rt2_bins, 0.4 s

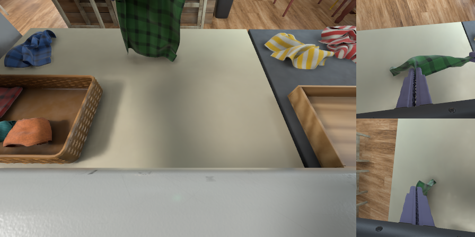R 599 -2 1011, 41 0 -91, -91 0 -41, 2. L 602 169 993, 34 -42 -84, -16 -91 39, 3. Base. Head 0 60. Camera 137 0 1145, 50 0 -87, 0 -100 0

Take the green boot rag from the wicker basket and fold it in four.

0 103 114 92 128 128 128 255 106 114 95 128 128 128 244 128 128 128 128 128
